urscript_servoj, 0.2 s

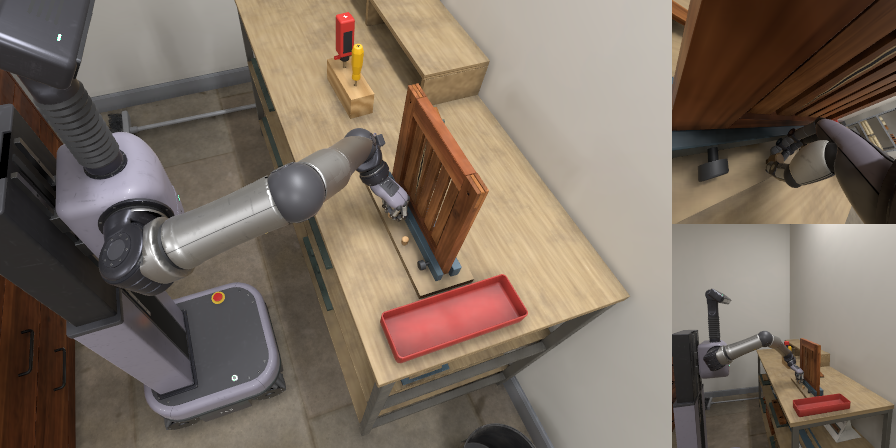R joints 116 9 44 82 90 73 -59, 577 -72 39, 0 0 -100, 58 -81 0, 8, tips 13 28 104, 20 48 106, 5 50 105, -8 36 47. Torso joints 700. Base. Camera 260 -578 877, 18 51 -84, 95 -32 1
servoj([2.0268, 0.1601, 0.7619, 1.4320, 1.5708, 1.2711, -1.0253])
rq_move(228)
set_thumb([0.013, 0.028, 0.104])
set_index([0.020, 0.048, 0.106])
set_middle([0.005, 0.050, 0.105])
set_ring([-0.008, 0.036, 0.047])
set_torso([0.700])
set_base([0.000, 0.000, 0.0000])

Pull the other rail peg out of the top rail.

servoj([2.0258, 0.1600, 0.7616, 1.4317, 1.5705, 1.2705, -1.0254])
rq_move(223)
set_thumb([0.013, 0.026, 0.104])
set_index([0.020, 0.049, 0.106])
set_middle([0.006, 0.051, 0.105])
